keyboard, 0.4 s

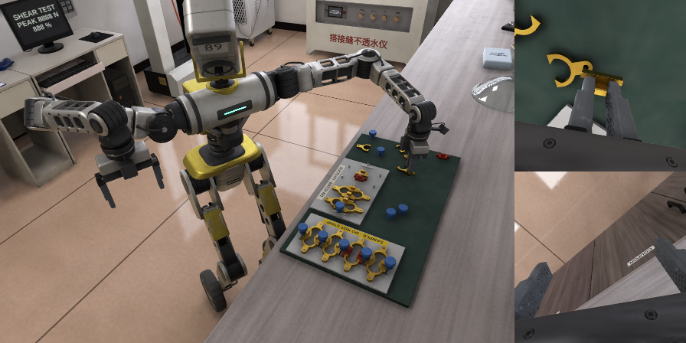R -341 584 669, 0 100 0, 87 0 49, 110. L 451 817 983, 1 100 0, -7 0 -100, 13. Base. Camera 881, -5 63 78, 100 8 0

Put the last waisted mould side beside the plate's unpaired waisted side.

L> a85 r8 w32 q40 x13
